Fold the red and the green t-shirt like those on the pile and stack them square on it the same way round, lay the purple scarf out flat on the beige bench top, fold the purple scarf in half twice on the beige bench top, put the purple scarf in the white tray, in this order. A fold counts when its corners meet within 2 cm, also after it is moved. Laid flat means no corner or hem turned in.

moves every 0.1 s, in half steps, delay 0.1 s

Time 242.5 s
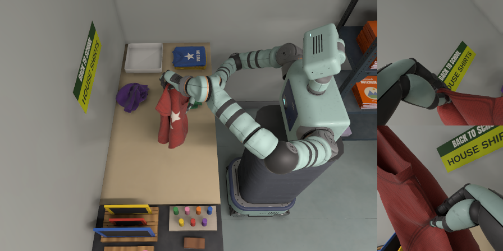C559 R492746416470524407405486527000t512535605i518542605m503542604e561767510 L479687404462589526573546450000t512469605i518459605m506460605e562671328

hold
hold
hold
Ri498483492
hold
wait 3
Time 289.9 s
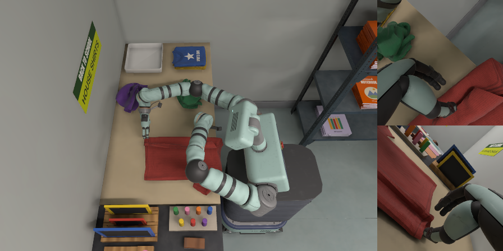C559 R441818429499595469495469405034t513516605i518563605m503563605e509794486 L517817427501595468504468405034t513484604i518438606m504437605e507749348

hold
R501500492 L505504498
R499504485497500501500 L508510494498500499500
R499508478496500501500e491528478 L512514489494500500500
R498510474494500500500e490536473 L513516486494500500500
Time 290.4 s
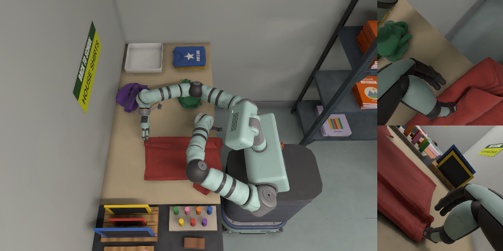C559 R441819427498595467495467406034t513516605i518563605m503563605e509794486 L518819426501594467504467406034t513484604i518438606m504437605e507749349

R499510472494500500500e490534473 L510516482496500501500
R500510470495500502500 L505514479496500501500
R502510469 L503510473
R504506470498500499500 L501508471
R503502472 L504502470
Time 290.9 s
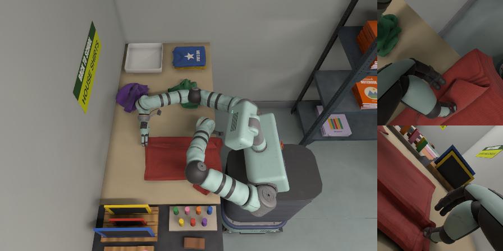C559 R440823419498593463496463407034t513516605i518563605m503563605e507802481 L520824420501593463504463407034t513484604i518438606m504437605e506749347

R502500475 L503496467
R503498478 L503492467
R503496480 L502490469
R502496482 L502488469
R503496484 L502488469
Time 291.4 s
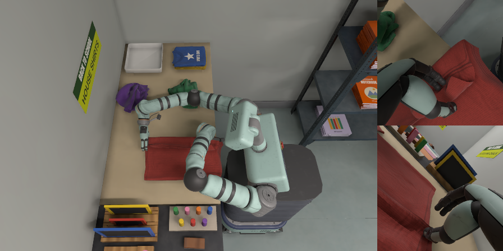C559 R440823413499593463495463407034t513516605i518563605m503563605e506803478 L520823412501593464504463407034t513484604i518438606m504437605e505748340

R503496484 L502490469
R503496484 L502494469
R503498484 L500496468e500496470
R503498484 L501496466
R503496484 L503496467
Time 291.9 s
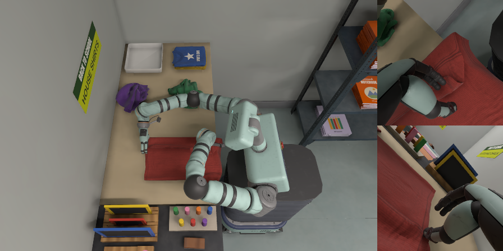C559 R440824409499593463495463407034t513516605i518563605m503563605e505803476 L520822404501593463504463407034t513484604i518438606m504437605e506746332

R504494482 L502496469
R503492480 L502494469
R503488480 L502494469
R502488482 L502494475
R503490486 L501494484
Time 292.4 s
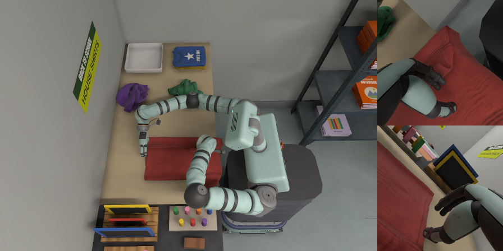C559 R440822405499593463495463407034t513516605i518563605m503563605e504803474 L520821395501593464504463407034t513484604i518438606m504437605e506745323

L503496492
L503498497
hold
hold
R504494495502500501500 L501490509
R503492491504500501500 L502486518498500499500
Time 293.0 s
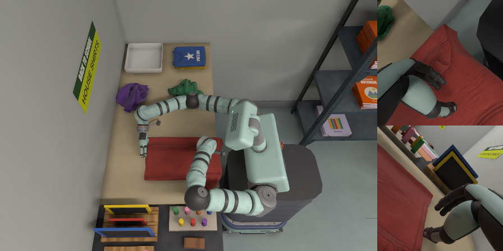C559 R440822404499593463495463407034t513516605i518563605m503563605e503803473 L520821394501593463504463407034t513484604i518438606m504437605e506744321

R504490489504500501500 L504484527
R506490487504500501500 L502484532
R505490487506500502500 L501488534
R505490487506500500500 L502494537
R504490489504500499500 L503498541
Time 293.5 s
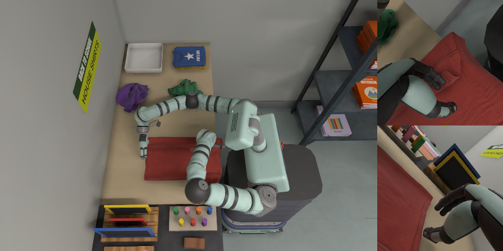C559 R441820401498594467496467406034t513516605i518563605m503563605e502800471 L520817403502593462504462408034t513484604i518438606m504437605e507743331

R504492489504500499500 L502502543
R504492489504500499500 L502506539
R505490487506500500500 L502508530
R506488483508500501500 L503518516
R508486477508500501500 L505526504
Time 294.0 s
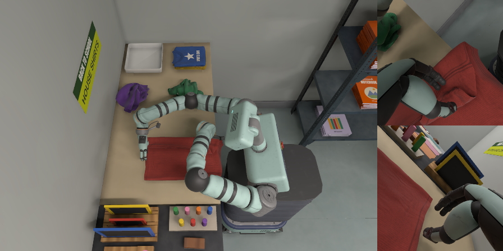C559 R441819398498596471496471404034t513516605i518563605m503563605e501798470 L520819413502592462504462408034t513484604i518438606m504437605e507745339

R508486469511500499500 L504524489
R508484465515500501500 L504516476
R508486465515500501500 L503506467
R508488471513500500500 L502498463
R506492477511500499500 L502490463
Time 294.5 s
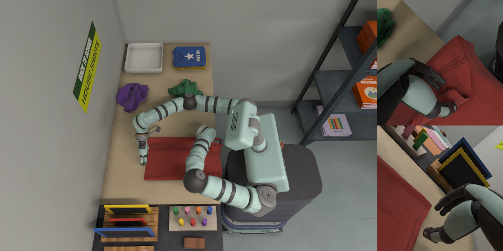C559 R442816391498598482496482402034t513516605i518563605m503563605e498793464 L520825409502593462504462407034t513484604i518438606m504437605e505748338

R505494479509500499500 L502488463e502490463
R505494480506500500500e495484477 L502488463
R506496481506500500500 L502488463
R506496483508500501500 L502492463
R506498483508500501500 L503496461
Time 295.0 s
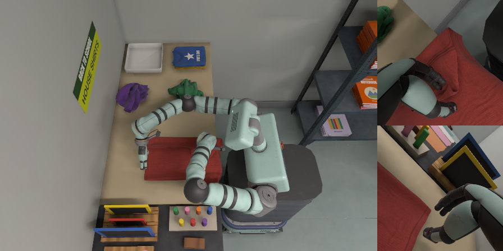C559 R443815385499600491496491400034t513516605i518563605m503563605e497788457 L520822398501593463504463407034t513484604i518438606m504437605e506744325

R506496483506500500500 L503496461
R505496485506500500500 L502494463
R505496485506500500500 L502492463
R505498485506500500500 L501492465
R504498489504500499500 L501494471
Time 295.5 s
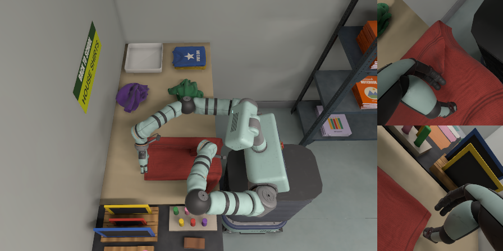C559 R444815381499600497496497400034t513516605i518563605m503563605e496786453 L520822388501593463504463407034t513484604i518438606m504437605e507744317

R504496493504502499500 L503494480
hold
L503496499
R502498501
R502498501
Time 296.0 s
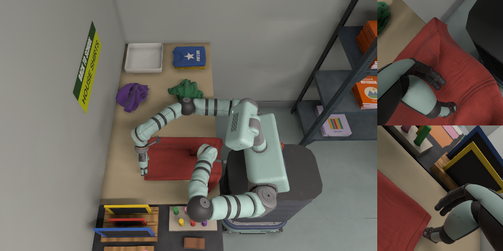C559 R444815379500600500495500400034t513516605i518563605m503563605e496785451 L520821384502593463504463407034t513484604i518438606m504437605e508744312

hold
hold
R504496501
L501498503
hold
hold
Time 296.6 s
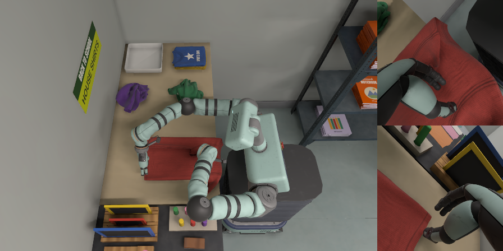C559 R444815379500600500495500400034t513516605i518563605m503563605e496785451 L520821384502593462504462407034t513484604i518438606m504437605e508744312

hold
R502498501500498500500 L501488485506500500500
R503498499 L498478470513500500500
R504500493500498500500 L493476458519502500500
R503504492 L492478449521502501500
R503508492500498500500 L491486446523502501500
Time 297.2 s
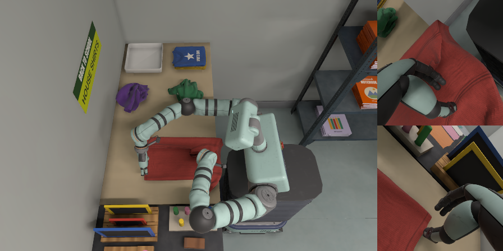C559 R444816379500600500496500400034t513516605i518563605m503563605e496785450 L519818379501596471503471404034t513484604i518438606m504437605e511746300

R502508494 L488496447523502501500
R500514494 L486508447523502500500
R500522494 L488520449523502500500
R502530494 L489532463519502500500
R501534496 L494538479513502500500
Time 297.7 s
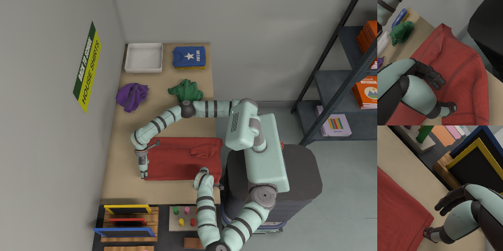C559 R444820377500600500497500400034t513516605i518563605m503563605e496788448 L515819364500600494501494400034t513484604i518438606m504437605e525758274

R502530501 L498534493
R503520503 L500526500
R503510503 L501512503
hold
hold
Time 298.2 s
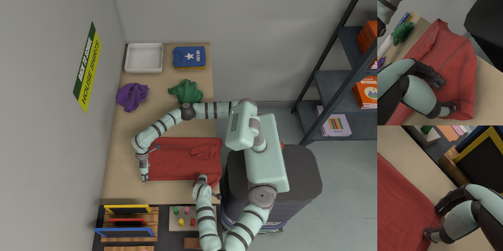C559 R444828376500600500497500400034t513516605i518563605m503563605e496792448 L514827362500600500501500400034t513484604i518438606m504437605e527765270

hold
hold
L501498503
L501498504
hold
hold
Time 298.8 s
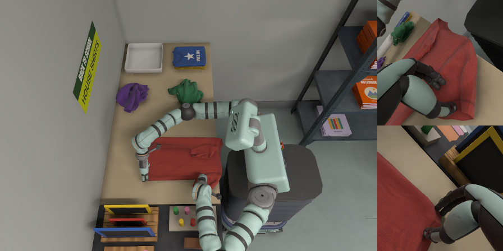C559 R444828376500600500497500400034t513516605i518563605m503563605e496792447 L514827362500600500501500400034t513484604i518438606m504437605e527765270

hold
L502498501
R501500503 L502500501
R501502503 L501502503
R504502501 L503502503
R504502501 L504502501
R503504503 L502504501
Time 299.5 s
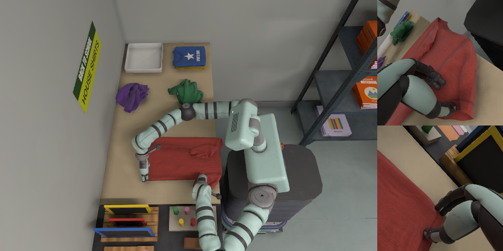C559 R444829376500600500497500400034t513516605i518562605m503562605e496792447 L514829362500600500501500400034t513484604i518438606m504437605e526765270

L502504501
L502504501
R502504501 L502504501500500500500m499501500
hold
hold
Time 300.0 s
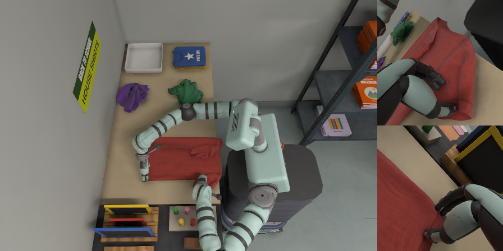C559 R444829376500600500497500400033t512516604i518562605m504562605e496793447 L514829362500600500501500400033t513484604i518438605m503438605e526766270

Rm501500501
Ri501499501 Lt500500501
Rt501501500
Lm500500501
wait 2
R501502503500500500500t500505500i500493499m500495500 L500502500t500494500i500505500m500505500
hold
Ri499493500m499495500 Lt500493500i500506500m500506500
Rt500505500i499495500m499495500 Lt500493500i500506500m500505500
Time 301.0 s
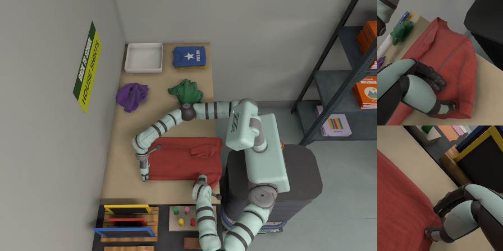C559 R444829376500600500497500400025t513519604i518556605m504557605e496793447 L514829362500600500501500400026t512480605i518442605m503442605e526766270

Ri500495500m500495500 Li500506500m500505500
R504504501t500505500i500494500m500495500 Lt500493500i500506500m500505500
Rt500505500i500494500m500495500 Lt500493499i500506500m500505500
Rt500505500i500495500m500495500 Lt500493499i500506500m500505500
R501502503t501505500i500494500m500495500 L501502503t501493500i500506500m500506500
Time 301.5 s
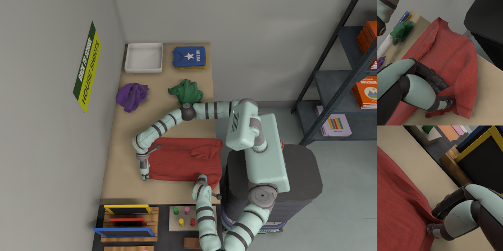C559 R444829376500600500497500400012t512524605i518548606m503550605e496793448 L514829362500600500501500400009t512472605i518451606m503450605e526765270

Rt501506500i500494500m500495500 Lt501495500i500506500m500505500
R502504501t500506500i500494499m500495500 L502502501t501495500i500507500m500505500
R502504501t500506500i500493498m500495500 Lt500493500i500507499m500506500
Rt500503499m500495500 Li500507498m500506500
Rm500495500 Lt501495499m500506499
